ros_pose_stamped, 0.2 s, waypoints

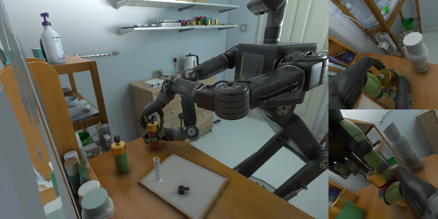R 597 13 59, 93 31 -20, 31 -95 0, 10, tips 15 32 122, 21 63 124, 5 50 123, -13 56 119, -28 73 109. L 558 2 123, 0 0 -100, -99 16 0, 63, tips 16 -8 124, 24 -85 125, 6 -86 126, -10 -40 66, -22 -39 59. Base. Camera 583 734 510, -10 -91 -39, -99 13 -5
right_pose: {position: {x: 0.5967, y: 0.0133, z: 0.0590}, orientation: {x: -0.766, y: -0.124, z: -0.623, w: 0.099}}
right_gripper: {position: 0.0096}
right_thumb: {thumb_x: 0.0155, thumb_y: 0.0317, thumb_z: 0.1221}
right_index: {index_x: 0.0207, index_y: 0.0627, index_z: 0.1237}
right_middle: {middle_x: 0.0049, middle_y: 0.0499, middle_z: 0.1230}
right_ring: {ring_x: -0.0126, ring_y: 0.0561, ring_z: 0.1194}
right_little: {little_x: -0.0277, little_y: 0.0728, little_z: 0.1090}
left_pose: {position: {x: 0.5577, y: 0.0018, z: 0.1230}, orientation: {x: 0.650, y: -0.760, z: -0.001, w: 0.002}}
left_gripper: {position: 0.0626}
left_thumb: {thumb_x: 0.0155, thumb_y: -0.0080, thumb_z: 0.1244}
left_index: {index_x: 0.0239, index_y: -0.0855, index_z: 0.1253}
left_middle: {middle_x: 0.0061, middle_y: -0.0856, middle_z: 0.1257}
left_ring: {ring_x: -0.0101, ring_y: -0.0404, ring_z: 0.0659}
left_little: {little_x: -0.0219, little_y: -0.0393, little_z: 0.0591}
base: {forward: 0.0000, left: 0.0000, turn_left: 0.000}

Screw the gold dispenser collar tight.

right_pose: {position: {x: 0.5965, y: 0.0133, z: 0.0591}, orientation: {x: -0.767, y: -0.124, z: -0.622, w: 0.099}}
right_gripper: {position: 0.0000}
right_thumb: {thumb_x: 0.0162, thumb_y: 0.0528, thumb_z: 0.1159}
right_index: {index_x: 0.0204, index_y: 0.0551, index_z: 0.1218}
right_middle: {middle_x: 0.0049, middle_y: 0.0482, middle_z: 0.1222}
right_ring: {ring_x: -0.0115, ring_y: 0.0527, ring_z: 0.1190}
right_little: {little_x: -0.0267, little_y: 0.0702, little_z: 0.1090}
left_pose: {position: {x: 0.5595, y: 0.0011, z: 0.1231}, orientation: {x: 0.809, y: -0.588, z: -0.002, w: -0.001}}
left_gripper: {position: 0.0623}
left_thumb: {thumb_x: 0.0156, thumb_y: -0.0074, thumb_z: 0.1245}
left_index: {index_x: 0.0238, index_y: -0.0857, index_z: 0.1253}
left_middle: {middle_x: 0.0060, middle_y: -0.0858, middle_z: 0.1257}
left_ring: {ring_x: -0.0102, ring_y: -0.0404, ring_z: 0.0654}
left_little: {little_x: -0.0217, little_y: -0.0393, little_z: 0.0593}
